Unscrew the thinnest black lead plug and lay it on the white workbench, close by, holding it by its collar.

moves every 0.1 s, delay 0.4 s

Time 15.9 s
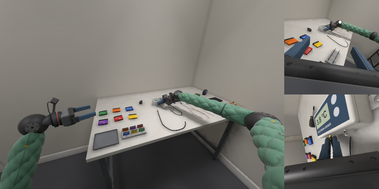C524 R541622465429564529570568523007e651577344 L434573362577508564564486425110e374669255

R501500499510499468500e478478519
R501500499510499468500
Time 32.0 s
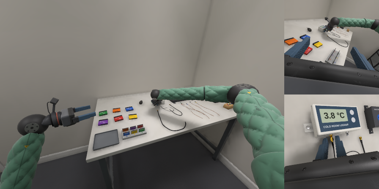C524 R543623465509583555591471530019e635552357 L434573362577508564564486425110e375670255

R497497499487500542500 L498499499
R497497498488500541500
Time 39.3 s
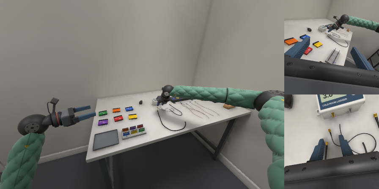C524 R544612446484585550595500531056e655551340 L434573362577508564564486425110e375670254

hold
hold
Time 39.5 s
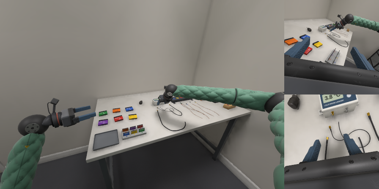C524 R546606440482581556595500531062e660551336 L434573362577508564564486425110e374670255

R499498499
hold
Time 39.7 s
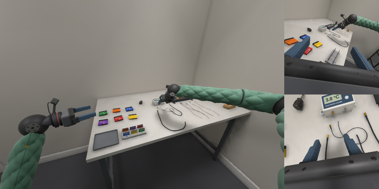C524 R547604437481579558595500531062e662551334 L434573362577508564564486425110e374670255

hold
R499498498
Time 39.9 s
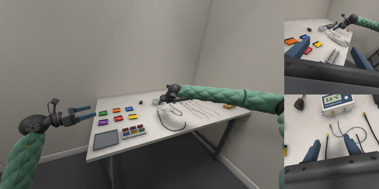C524 R547604437481579558595500531062e662551334 L434573362577508564564486425110e375670255

hold
hold
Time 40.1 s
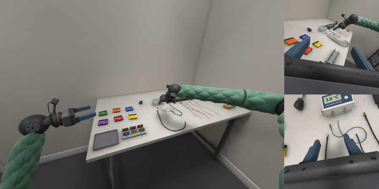C524 R547604437481579558595500531062e662551334 L434573362577508564564486425110e374670255

R500498499
hold
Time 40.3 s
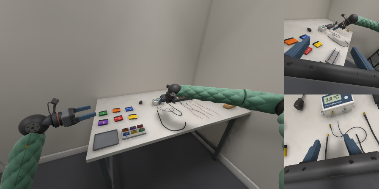C524 R547604437481579558595500531062e662551334 L434573362577508564564486425110e374670255

hold
R499498499
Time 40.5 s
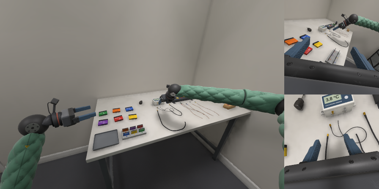C524 R547604437481579558595500531062e662551334 L434573362577508564564486425110e374670255

done
